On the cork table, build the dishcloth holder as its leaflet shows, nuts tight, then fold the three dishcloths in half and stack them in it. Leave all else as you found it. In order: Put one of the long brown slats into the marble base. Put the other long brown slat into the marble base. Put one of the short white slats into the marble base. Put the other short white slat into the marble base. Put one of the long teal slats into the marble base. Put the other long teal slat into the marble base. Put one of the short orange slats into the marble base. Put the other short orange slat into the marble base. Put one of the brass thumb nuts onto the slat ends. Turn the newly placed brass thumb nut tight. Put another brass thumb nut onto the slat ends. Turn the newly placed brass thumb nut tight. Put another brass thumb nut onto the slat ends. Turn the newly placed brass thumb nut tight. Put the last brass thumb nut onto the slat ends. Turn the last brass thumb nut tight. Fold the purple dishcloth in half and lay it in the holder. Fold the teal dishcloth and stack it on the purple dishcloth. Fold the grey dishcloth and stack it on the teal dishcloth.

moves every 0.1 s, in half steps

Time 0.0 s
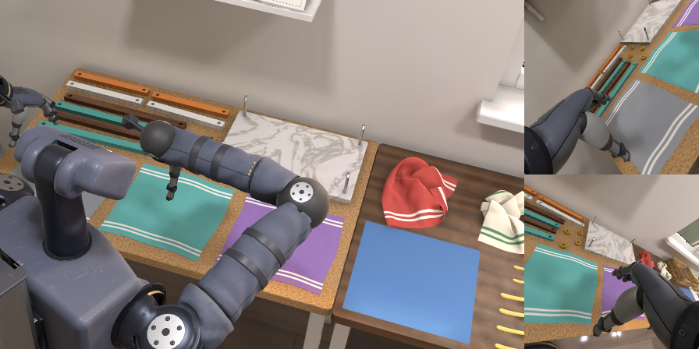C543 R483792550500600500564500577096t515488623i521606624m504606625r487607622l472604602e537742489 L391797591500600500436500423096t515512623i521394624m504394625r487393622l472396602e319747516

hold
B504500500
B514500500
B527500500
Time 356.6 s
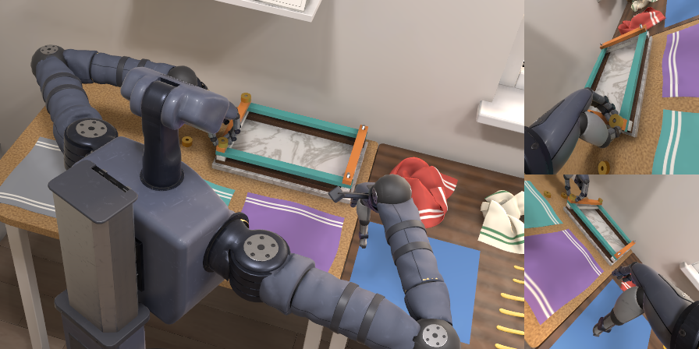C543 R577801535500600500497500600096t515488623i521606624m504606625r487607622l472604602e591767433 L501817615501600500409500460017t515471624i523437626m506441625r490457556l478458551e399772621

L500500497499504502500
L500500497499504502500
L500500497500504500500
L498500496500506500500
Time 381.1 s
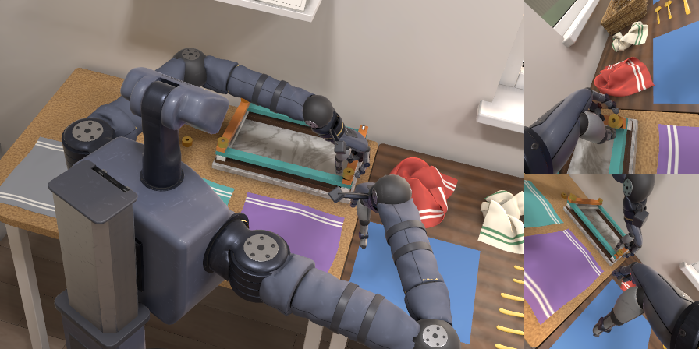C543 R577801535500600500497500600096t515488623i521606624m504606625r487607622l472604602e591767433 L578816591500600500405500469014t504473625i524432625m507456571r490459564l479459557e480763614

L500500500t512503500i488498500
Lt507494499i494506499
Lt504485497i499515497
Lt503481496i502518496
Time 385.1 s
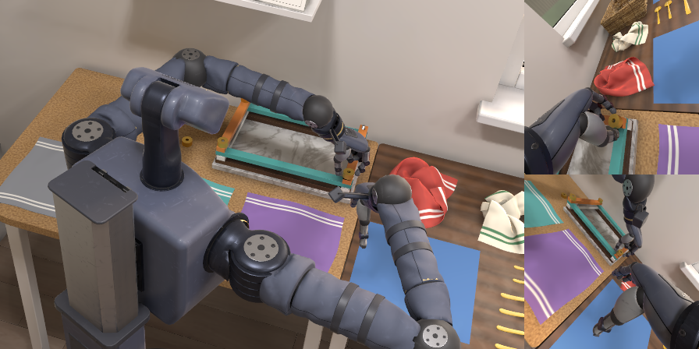C543 R577801535500600500497500600096t515488623i521606624m504606625r487607622l472604602e591767433 L578816591500600500405500469017t511476625i519431626m507456571r490459564l479459557e480763614

Lt507492498i495508498
Lt503484497i500516497
Lt502482496i502518496
Lt498484496
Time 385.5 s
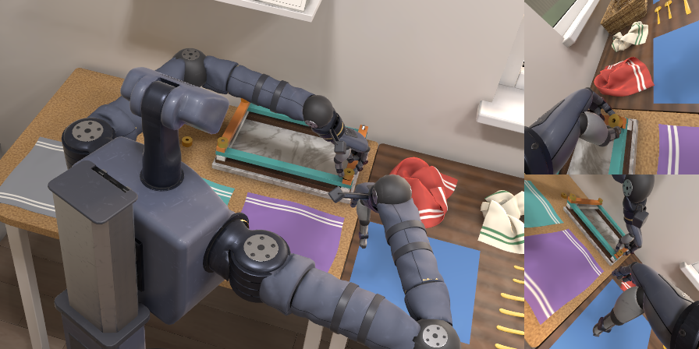C543 R577801535500600500497500600096t515488623i521606624m504606625r487607622l472604602e591767433 L578816591500600500405500469010t514471624i515435625m507456571r490459564l479459557e479763614

Lt497484496i503516495
Lt497483496i504516495
Lt498482496i505517495
Lt498482496
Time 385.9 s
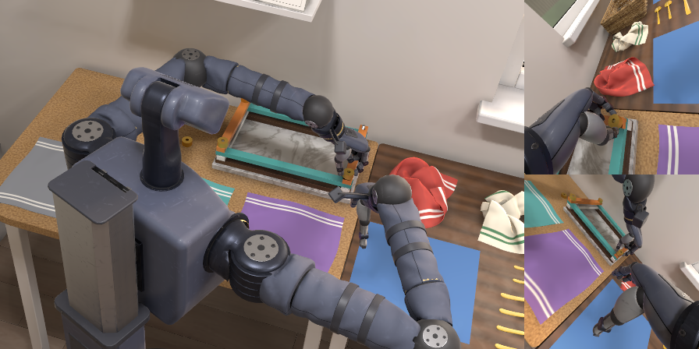C543 R577801535500600500497500600096t515488623i521606624m504606625r487607622l472604602e591767433 L578816591500600500405500469008t509470624i520436626m507456571r490459564l479459557e480763614

Lt500481496i503518494
Lt501481497i501518495
Lt503481497i500518494
Li497518494
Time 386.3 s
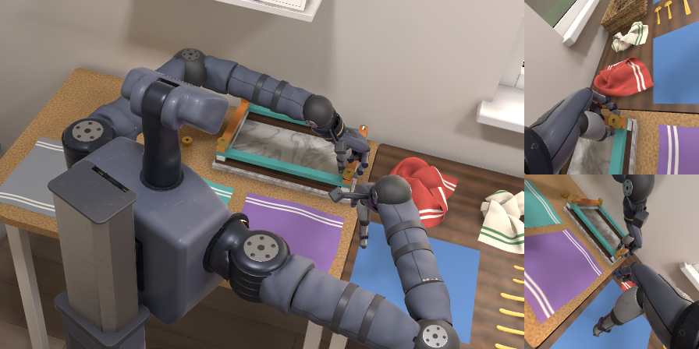C543 R577801535500600500497500600096t515488623i521606624m504606625r487607622l472604602e591767433 L578816591500600500405500469002t502465624i528440625m507456571r490459564l479459557e480763614

Lt496500500i503501500
Lt494503500i504498500
Lt496505500i502497500
Lt502507500i497494500
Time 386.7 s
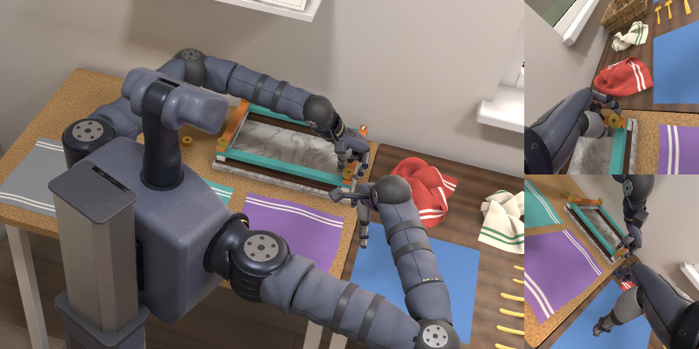C543 R577801535500600500497500600096t515488623i521606624m504606625r487607622l472604602e591767433 L578816591500600500405500469005t497468624i532438625m507456571r490459564l479459557e480763614

Lt510508500i490492500
Lt515508500i486493500
Lt513505500i487497500
Lt508497499i493504499
